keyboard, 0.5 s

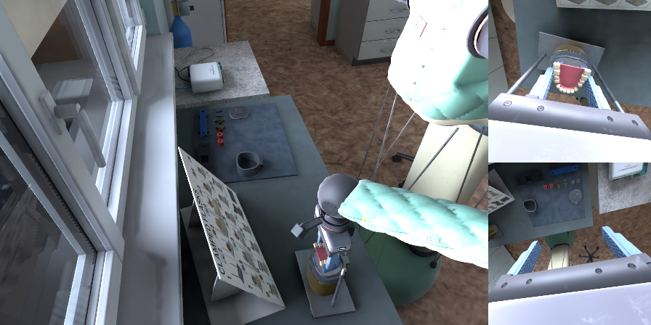R -34 271 1174, 0 100 0, -16 0 99, 110. L 166 725 436, -1 100 0, -13 0 99, 56. Camera 882, -3 69 72, 100 4 0

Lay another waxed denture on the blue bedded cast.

R> a2 f1 s1 L> d5 f8 x10
